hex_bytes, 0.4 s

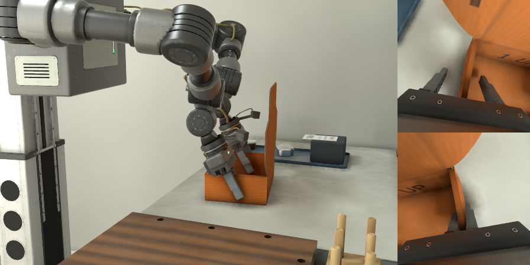R 104 382 1088, 46 88 -11, -24 0 -97, 10. L 162 374 1323, 48 87 -11, -24 0 -97, 75. Base. Camera 410, 0 20 98, 100 0 0

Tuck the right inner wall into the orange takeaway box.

8087FC7FD7F57FF7FBEF19367424998197B677C514800800800
